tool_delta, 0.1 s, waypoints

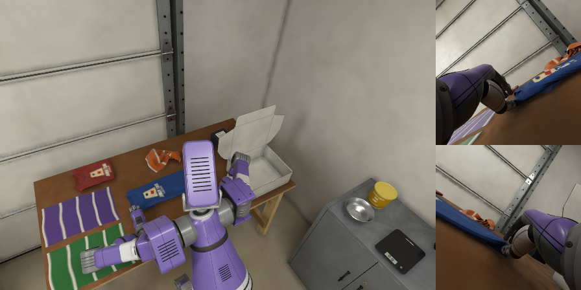R 2 1357 1008, -39 64 66, -32 -77 55, 13, tips 15 32 124, 21 60 125, 4 61 126, -13 60 121. L -364 1357 793, -39 64 66, 33 77 -55, 15, tips 15 -32 124, 21 -62 125, 4 -62 125, -13 -61 122. Base. Camera 1390, 5 70 71, 100 -8 0

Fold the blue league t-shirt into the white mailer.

R500497482498500500508t500494500i500507500m500506500r500508500 L500503483501500500510t500507500i500493500m500493500r500492500 B500500500
